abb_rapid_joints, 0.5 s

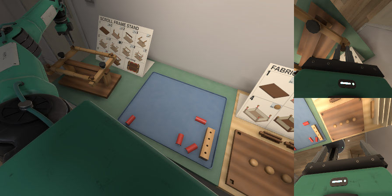R joints 116 65 -94 119 -70 102 -125, 462 -319 388, 0 0 -100, 0 -100 0, 110. L joints 71 76 -63 38 -100 91 -87, 458 890 199, 1 2 -100, 74 67 2, 16. Torso joints 669. Base. Head 37 53. Camera 113 46 652, 48 36 -80, 60 -80 0
T_ROB_R: MoveAbsJ [116.3,65.2,-93.5,118.5,-70.3,102.4,-124.8], vmax, fine, tool0;
T_ROB_R: g_MoveTo 110.0;
T_ROB_L: MoveAbsJ [70.9,76.2,-62.6,37.8,-100.0,90.5,-87.4], vmax, fine, tool0;
T_ROB_L: g_MoveTo 16.0;
Set_torso [669.3];
Set_base [0.0,0.0,0.0];
Set_head [36.6,52.8];

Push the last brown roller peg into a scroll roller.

T_ROB_L: MoveAbsJ [68.3,75.7,-62.7,36.9,-98.3,88.3,-87.9], vmax, fine, tool0;
T_ROB_L: g_MoveTo 0.0;
Set_head [36.5,52.8];
